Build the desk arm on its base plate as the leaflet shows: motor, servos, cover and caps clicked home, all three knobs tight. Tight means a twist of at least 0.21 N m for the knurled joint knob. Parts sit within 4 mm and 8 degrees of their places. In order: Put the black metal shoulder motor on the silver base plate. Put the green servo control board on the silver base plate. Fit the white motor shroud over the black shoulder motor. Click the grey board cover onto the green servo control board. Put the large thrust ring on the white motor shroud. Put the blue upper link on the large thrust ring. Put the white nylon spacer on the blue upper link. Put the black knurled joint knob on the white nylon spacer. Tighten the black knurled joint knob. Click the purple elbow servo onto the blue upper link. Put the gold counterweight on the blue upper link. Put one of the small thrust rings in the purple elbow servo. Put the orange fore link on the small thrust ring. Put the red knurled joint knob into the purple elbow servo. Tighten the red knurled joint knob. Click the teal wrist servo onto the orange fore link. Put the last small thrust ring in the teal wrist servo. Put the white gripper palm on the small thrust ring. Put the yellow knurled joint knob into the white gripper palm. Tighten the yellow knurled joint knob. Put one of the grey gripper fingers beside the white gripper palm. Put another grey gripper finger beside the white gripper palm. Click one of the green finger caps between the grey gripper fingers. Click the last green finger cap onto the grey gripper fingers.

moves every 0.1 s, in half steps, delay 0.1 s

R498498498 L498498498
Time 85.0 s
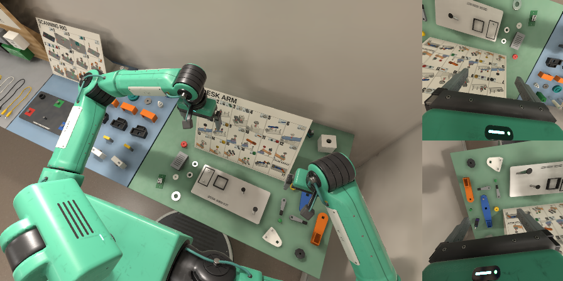C564 R550686288501600499407501536110e577670209 L470675349500600500406499535110e385648371

R506498506e502502504
R519498515500502500500e503500512
R538498529500506500500e504500524
R555500542500508500500e506504530
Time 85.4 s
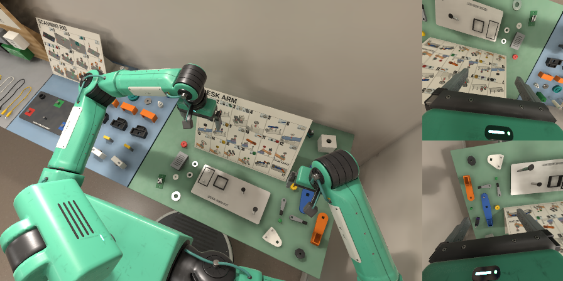C564 R555686291500600499407500538110e577670211 L470675349499600500406499535110e385648371

R568502553500508500500e507504542
R576504559502510498500e507506546
R581506562502510498500e506508552
R581510560500510498500e504514558
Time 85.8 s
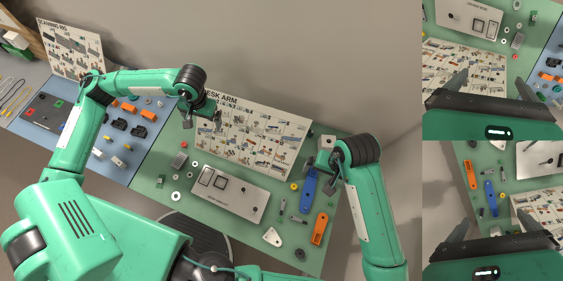C564 R570688303500600499410500544110e579671219 L470675349499600500406499535110e385649371

R581516560500510498500e504502554 L496498498
R579522562502510498500e503490548
R574520559502510498500e502486550
R570520553502510498500e502486550
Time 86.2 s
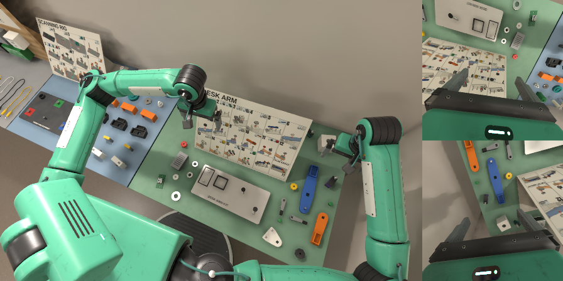C564 R587692316500600499413500550110e579670230 L470675349499600500406499535110e385648371

R559520544502508498500
R545514533502506498500
R526506520
hold
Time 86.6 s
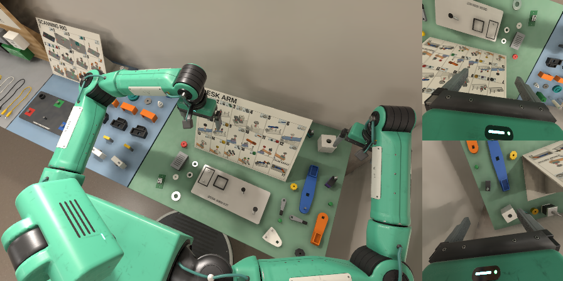C564 R597695324500600499416500554110e579669237 L470675349499600500406499535110e385649371

R500498500
hold
hold
hold
R496496498
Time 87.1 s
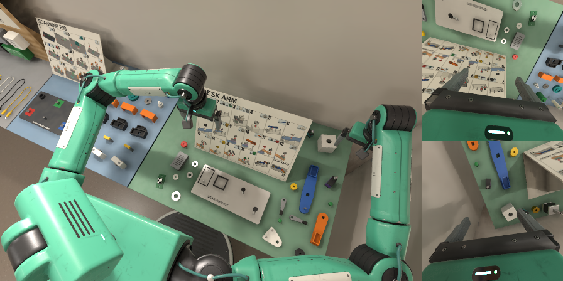C564 R597696324500600499416501554110e579669237 L470675349499600500406499535110e385649371

R494494498
hold
R496496498
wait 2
R498496498
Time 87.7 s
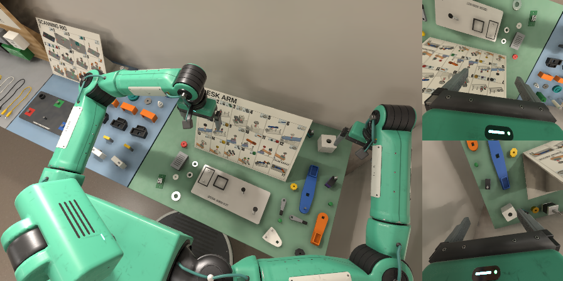C564 R597695324500600499416501554110e579669237 L470675349499600500406499535110e385649371

R498490498e498492506 L498490498e502492500
R498478498e498480506 L498478498e502480500
R496464498e500466504 L496464498e502466500
R496452498e500460506 L496456498e502462500
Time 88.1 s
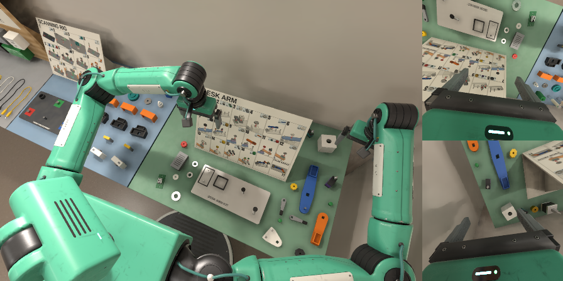C564 R597691324500600499416501554110e579665237 L470671349499600500406499535110e385644371

R498442498e499456510 L496444500e504452498
R498448498e499456508 L498448498e504454500
R498452498e498456506 L498452498e502456500
R496450500e500454506 L498452498e502456500
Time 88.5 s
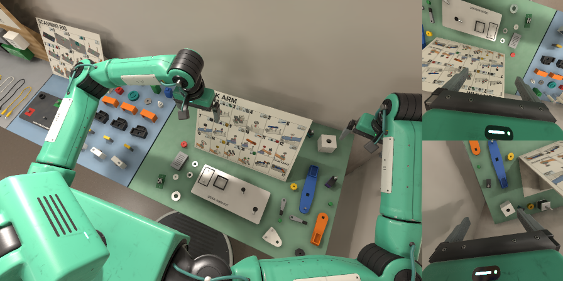C564 R597681324500600499416501554110e579656237 L470661349499600500406499535110e385635371

R496454500e500458506 L496454498e502458500
R496456498e498462506 L496458498e502462500
R498454498e498458506 L496456498e502458500
R498450498e500454506 L498452498e502454500
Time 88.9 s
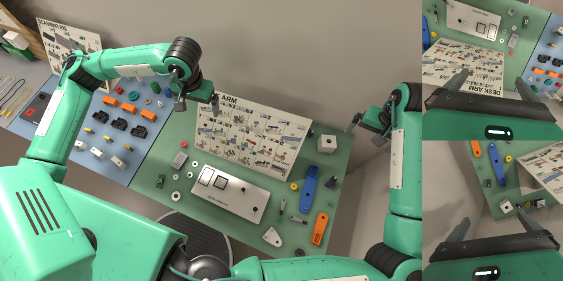C564 R597671324500600499416501554110e579647238 L470651349499600500406499535110e385625371

R498454498e500456506 L498456498e502458500
R496458498e500460506 L496460498e502462500
R496460498e498464506 L496462498e502464500
R496460498e498462506 L496460500e502462500
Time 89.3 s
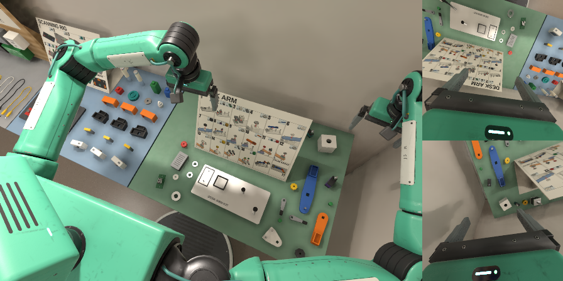C564 R597663324500600499416501554110e579638238 L470643349499600500406499535110e385616371

R498464498e500458504 L498464498e502462502
R498472498e500468504 L498474498e502474500
hold
hold
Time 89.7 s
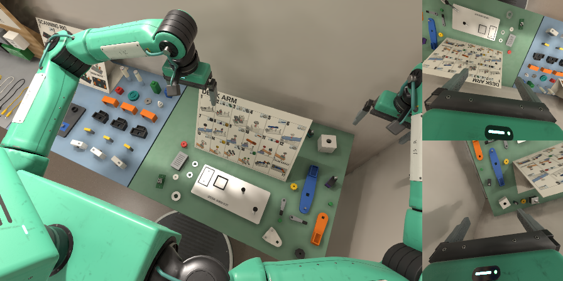C564 R597658324500600499416501554110e579631237 L470638349499600500406499535110e385611371

hold
hold
hold
B500500501
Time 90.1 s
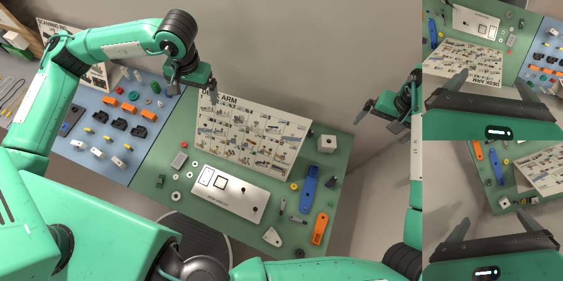C564 R597658324500600499416501554110e579632237 L470638349499600500406499535110e385611371

B500500510
B500500527
B500500545
L492498503 B500500557
